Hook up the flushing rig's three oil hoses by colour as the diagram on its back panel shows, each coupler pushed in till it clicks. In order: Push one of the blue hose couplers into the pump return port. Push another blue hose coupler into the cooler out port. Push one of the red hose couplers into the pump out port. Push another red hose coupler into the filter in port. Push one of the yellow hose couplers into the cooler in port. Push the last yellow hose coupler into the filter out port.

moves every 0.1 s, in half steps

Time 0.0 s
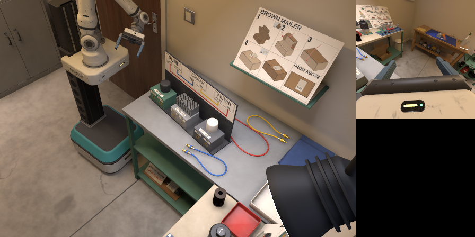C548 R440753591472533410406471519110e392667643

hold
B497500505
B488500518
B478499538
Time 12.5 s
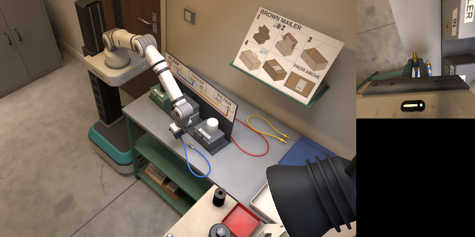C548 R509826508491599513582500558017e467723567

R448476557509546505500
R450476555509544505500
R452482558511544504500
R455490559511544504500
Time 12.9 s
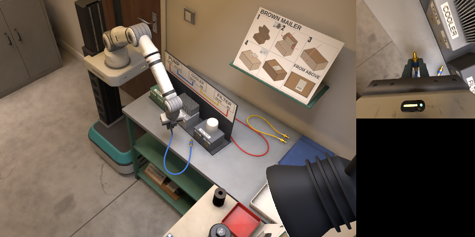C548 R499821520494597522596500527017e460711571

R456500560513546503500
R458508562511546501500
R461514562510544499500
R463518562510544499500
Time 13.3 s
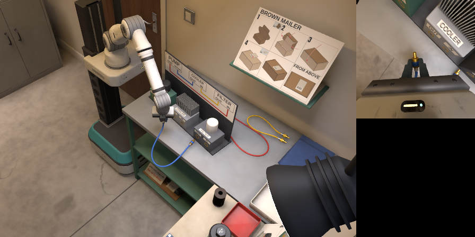C548 R490823534503595530600499493017e454703573

R465520564510544499500
R465522564510544499500
R465522564510546497500
R463522562509546495500
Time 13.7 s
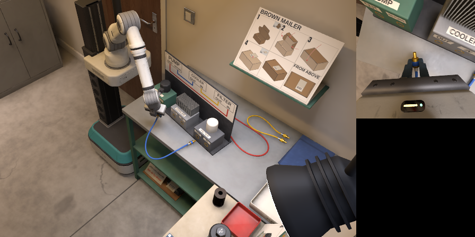C548 R482828547515593534592500461017e448698575

R464520559509544495500
R466520560509542495500
R472522557506540495500
R480522551505534496500
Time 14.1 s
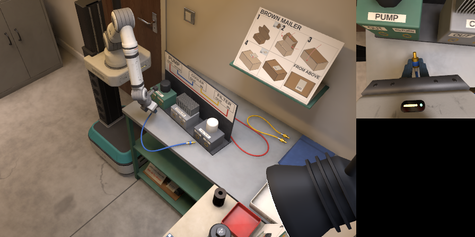C548 R475833560529590533575500434017e442695576

R489520543505526496500
R500520537505518496500
R506516526502510499500
R511512519
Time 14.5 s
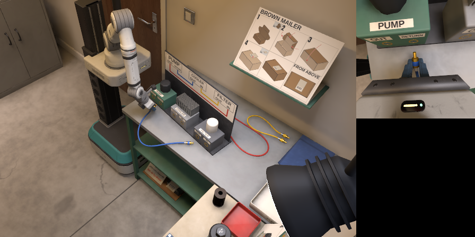C548 R474837568536588530564500424017e442696575

R512508511
R508506506502500499500
hold
hold
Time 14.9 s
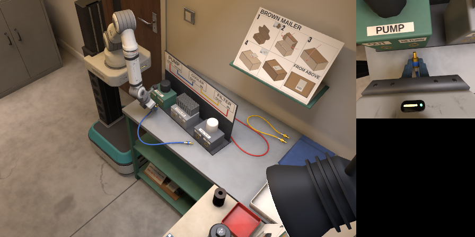C548 R476838569536588530564500423017e444697574

hold
hold
hold
R501498502497500505500
R501498502491500511500
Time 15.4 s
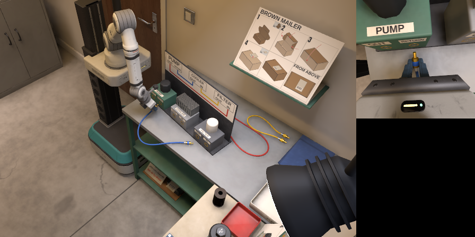C548 R476838569534590529564500423017e445697575

R501496502486502514500
R501494502484502519500
R501494502484500521500
R501496502482500523500
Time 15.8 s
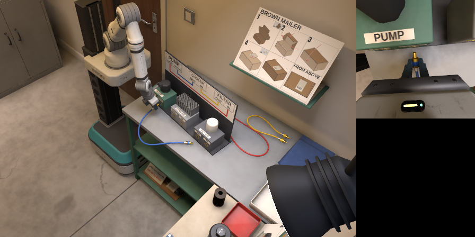C548 R477837570523595519564500423017e449693582

R501494502484500521500
R501494502484500519500
R501494502486500517500
R501496502488500513500
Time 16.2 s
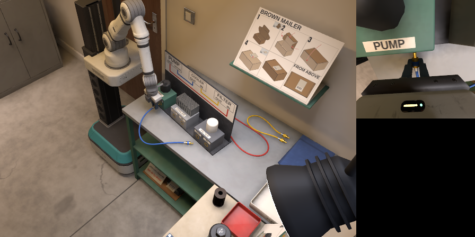C548 R477836570508599507564500423017e453690589

R504496502
R505498506
R506500508
R508500506
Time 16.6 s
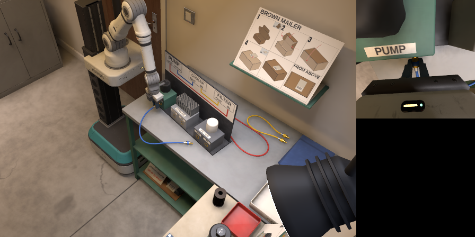C548 R478836571507600505564500423017e455690591

R508500506
R509498508
R512498511
R513500512
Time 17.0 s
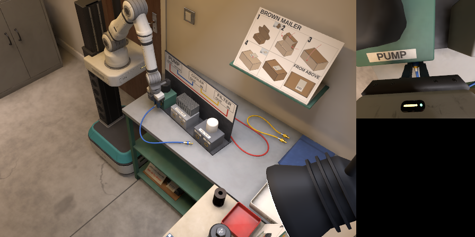C548 R480836573506600505564500423017e456689592

R514500514
R516500513
R519500516
R519500516
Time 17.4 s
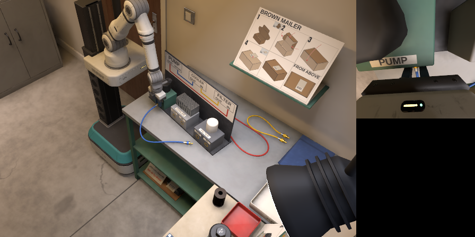C548 R482836574506600504564499423017e458689593

R517500514
R519500516
hold
hold
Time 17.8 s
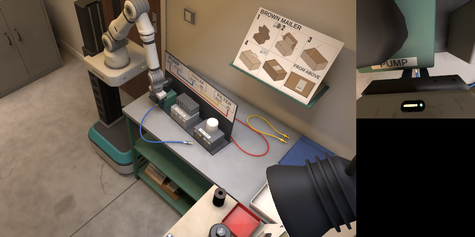C548 R482836574506600504564499423017e458689594

R511500509
R508500506
hold
hold
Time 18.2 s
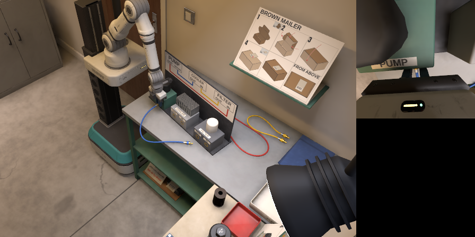C548 R482836574506600504564499423017e458689594

R507500505
R504500505
R501500502
R499500498
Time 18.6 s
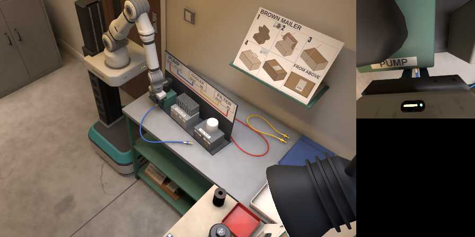C548 R482836574506600505564499423017e458689593

hold
hold
R500500500
R501500502500500500518
hold
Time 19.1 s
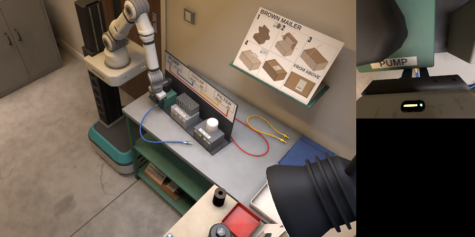C548 R482836574507600505564500423017e458690593

hold
hold
hold
hold
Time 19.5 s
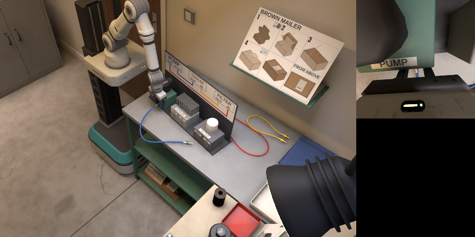C548 R482836574507600505564500423035e458690593

hold
R499494498
R495488494
R490480488500502500500
R489474481502504499500
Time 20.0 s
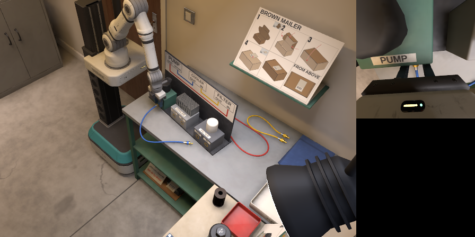C548 R481834573507600505564500423035e456688594

R496470470505506493500
R505472459507512489500
R517480446510518484500
R530488436515522480500
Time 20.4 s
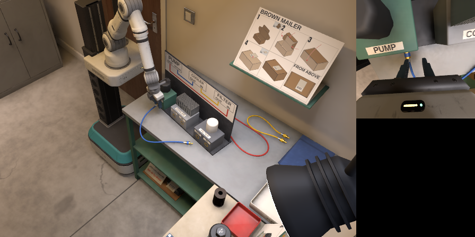C548 R482828565515599509557499418035e450686592

R540494427516528476500
R549498422515530472500
R554500421513530468500
R554502418511532467500
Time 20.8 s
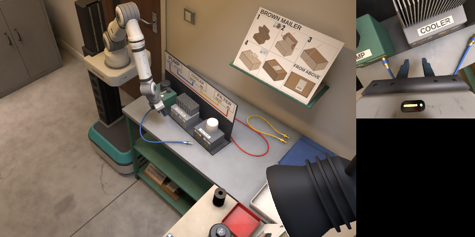C548 R492827548536592515538500408035e448693581

R554504418510532468500
R554506418507532468500
R555508420506532466500
R554512418504532465500
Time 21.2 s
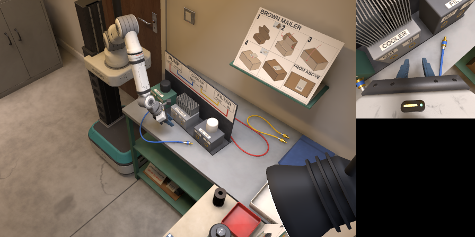C548 R504828531560580509515500401035e447703570

R552514419503532466500
R551514423500530469500
R542512436498526473500
R533510449499522477500
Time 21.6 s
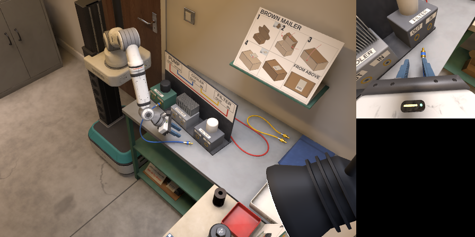C548 R514831515577564495494500400035e449715562

R523506465499514483500
R516502479498510491500
R508502491499506496500
hold
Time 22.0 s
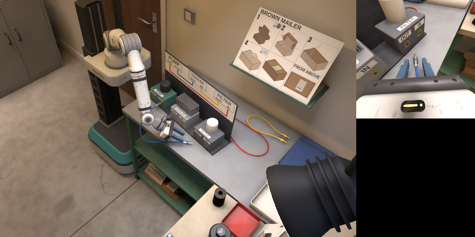C548 R518832509581557489486500401035e450719560

R500500500
hold
hold
R503504500
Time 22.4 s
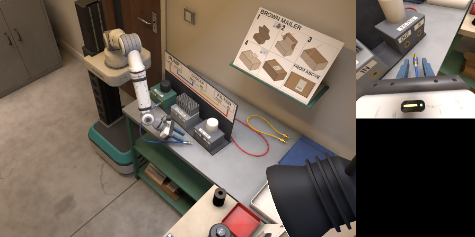C548 R518832509581557488486500401035e450719560

R508512501
R516522500
R522528498
R522530498
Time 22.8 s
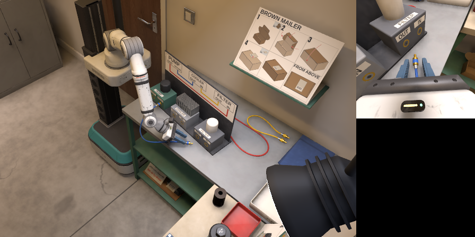C548 R521836509581557489486500401035e453723558

R519528497
R514524498
R512522498
R507516499
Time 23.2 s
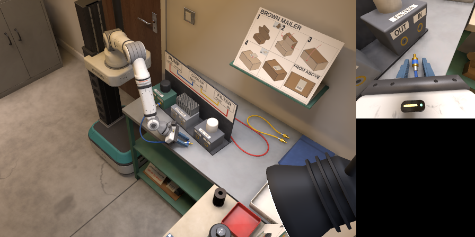C548 R525842508581557489486500401035e455728557

R504510499
hold
R503502500500498500466
hold
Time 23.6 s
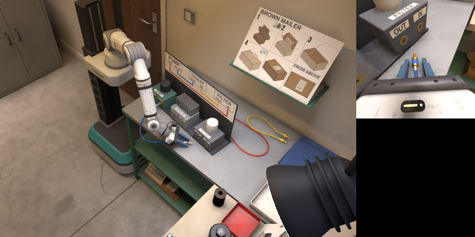C548 R525843508581557489487500401035e456729557

hold
hold
hold
hold
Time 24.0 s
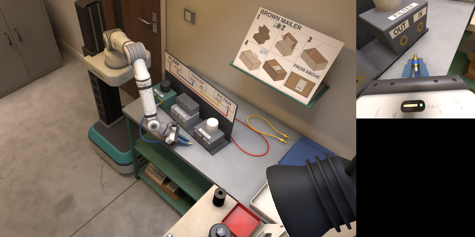C548 R525843508581557489487500401017e456730557

hold
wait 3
R500496500
R500488500
R500474500
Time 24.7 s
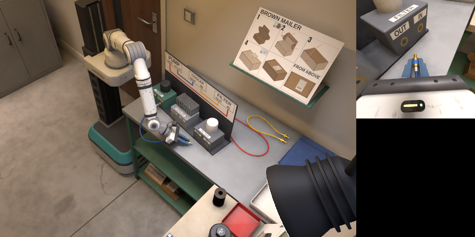C548 R525842508581557489487500401017e456729557

R497464503500498500500
R489460509500494500500
R479460515500486500500
R465468524500478500500
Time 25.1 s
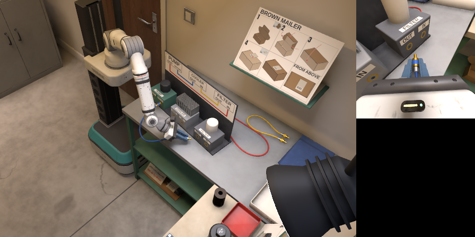C548 R522833511582557495494500400017e453722559

R455478533500472500500
R444488542500464500500
R435496547500458500500
R432502549503456500500
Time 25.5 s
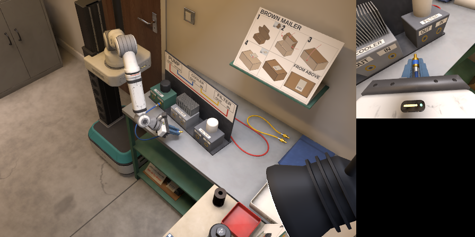C548 R510831520580557516520499402017e446719558

R434502553503454500500
R438500557500454500500
R442500559500456500500
R454500560500462500500
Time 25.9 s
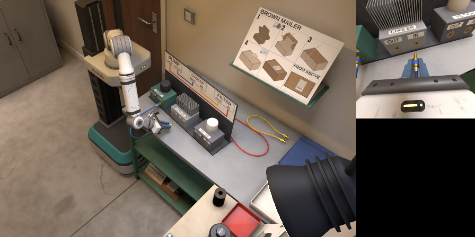C548 R497831532571557541550500413017e440720556

R468502555500468500500
R484504550500474500500
R497508539500482500500
R505510527501490502500
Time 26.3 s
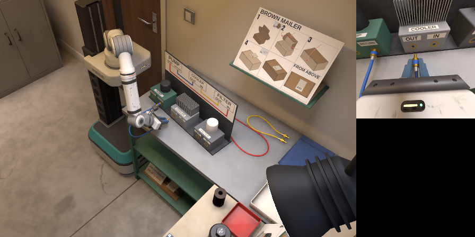C548 R494833541563558552563500423017e441719556

R510510518
R510508512
R508506506
hold
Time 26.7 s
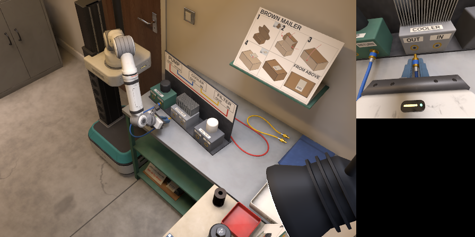C548 R496834543563558552564500423017e443720556

hold
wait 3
R505500506
R510498512500498497500
R513498512
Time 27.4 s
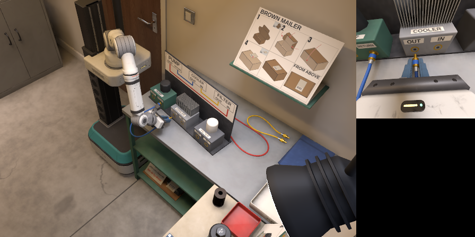C548 R497834544563557553564500424017e444720557

R513498512
R511498509
R509500508
R508500506
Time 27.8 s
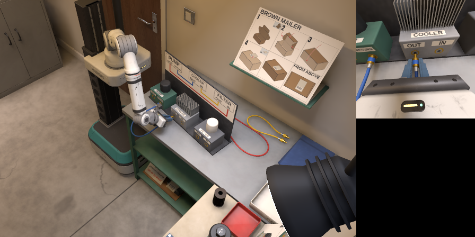C548 R500834547563557553565500424017e446720557

R508500506
R508498506
R508498509
R511498509
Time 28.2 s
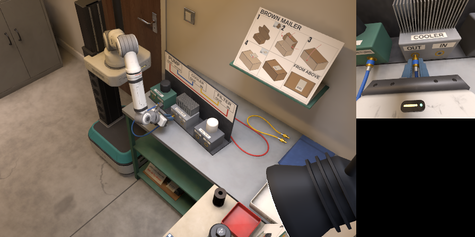C548 R501834548563557553565500424017e447719558

R513498512
R517498514
R517498514
R519498516
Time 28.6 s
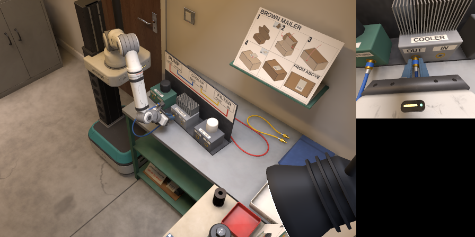C548 R503834549562558552565500424017e448718559

R521498519
R520498517
R520498517
hold
hold
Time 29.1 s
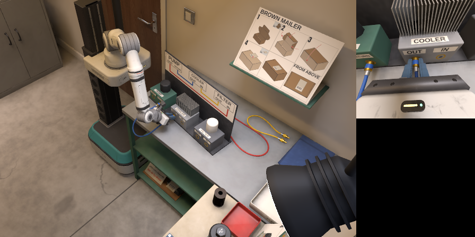C548 R503834550562558552565500424017e449718560

R517500514
R513500512
hold
R512500511503500497500
hold
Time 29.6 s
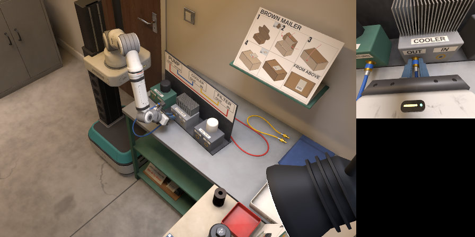C548 R503834550562558553565500424017e449718559

hold
R509500508
R504500505
R501500502
R497500500
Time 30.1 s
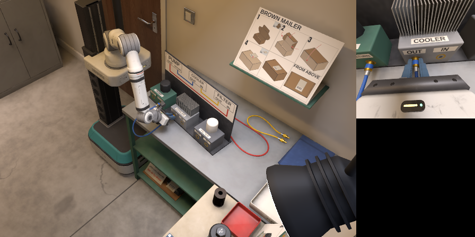C548 R503834550563557553565500424017e449719559

R496500498
hold
hold
R499500498
R501500502500500500518
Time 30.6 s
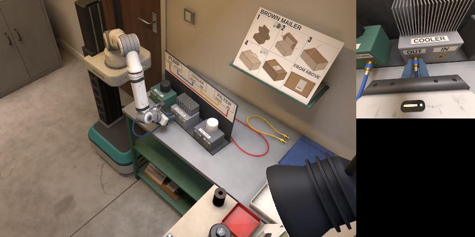C548 R503834550563557553565500424017e449719559

hold
hold
hold
R499498498
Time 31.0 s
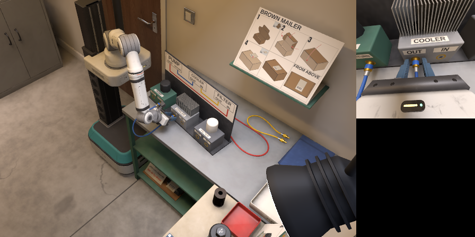C548 R504834550563557553565500424035e449719559

R496494498
R493486495
R488474492500498500500
R485462489498496501500
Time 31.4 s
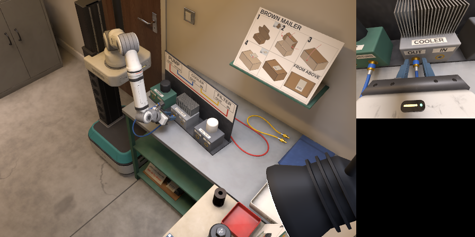C548 R503832549563556553565500424035e447717560

R487444490497494503500
R489428496497492503500
R493414504497486505500
R499404508494482508500
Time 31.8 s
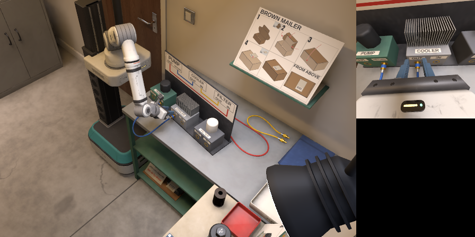C548 R500817548558559556570500428035e445707566

R505398512492480506500
R506394516492478506500
R507394518491476508500
R507392518491476508500
